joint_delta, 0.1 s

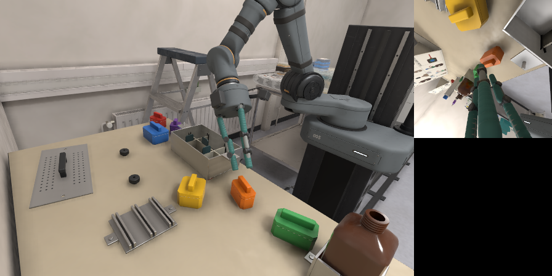R joints 49 -23 20 130 41 61 -68, 485 -57 106, 24 62 -75, -25 -71 -66, 32. Torso joints 656. Base. Camera 876 233 409, -60 -66 -45, -76 64 7

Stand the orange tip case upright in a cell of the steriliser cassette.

R498500520510531494474500 B500500500
